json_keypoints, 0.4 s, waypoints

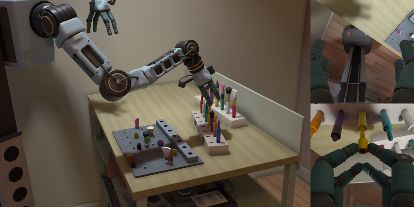R 482 -573 149, 31 -33 -89, 73 68 0, 10, tips 19 -12 130, 19 15 131, -19 6 130, -19 -5 130. L 406 -70 390, 0 0 -100, 0 -100 0, 112, tips 19 66 131, 19 -66 131, -19 -66 131, -19 66 131. Base. Camera -635 -1209 610, 72 60 -35, 62 -78 -5
{"right": {"points": [445.0, -533.2, 256.1, 471.1, -583.1, 149.1, 493.4, -562.3, 149.1], "thumb": [18.8, -11.9, 130.4], "index": [18.6, 14.7, 130.5], "middle": [-18.6, 6.3, 129.9], "ring": [-18.6, -5.4, 130.0]}, "left": {"points": [406.1, -70.1, 509.6, 405.9, -135.7, 389.5, 405.8, -4.0, 389.7], "thumb": [18.6, 66.1, 131.0], "index": [18.6, -66.1, 131.1], "middle": [-18.6, -66.1, 131.0], "ring": [-18.6, 66.1, 131.0]}, "base": [0.0, 0.0, 0.000]}

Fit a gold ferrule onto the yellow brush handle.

{"right": {"points": [445.0, -533.1, 248.9, 474.9, -579.5, 141.9, 489.5, -565.8, 141.9], "thumb": [18.8, -6.1, 128.3], "index": [18.6, 4.9, 126.6], "middle": [-18.6, -2.1, 126.2], "ring": [-18.6, 2.4, 126.4]}, "left": {"points": [406.2, -70.0, 509.5, 405.9, -135.7, 389.4, 405.8, -4.0, 389.6]}}
